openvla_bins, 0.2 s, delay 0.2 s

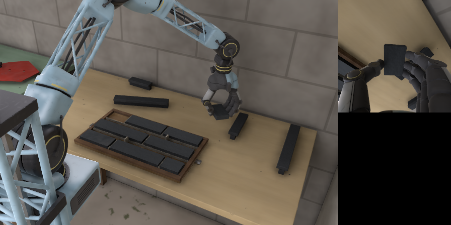R 209 -13 1402, 2 83 56, 97 -16 21, 49, tips 0 -38 176, 30 35 178, 0 34 178, -30 33 178. Base. Camera 836, 2 -84 -54

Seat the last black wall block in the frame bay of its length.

90 126 130 129 111 117 58 128 128 128 128 128 128 128 128 128 128 128 128 128 128 128
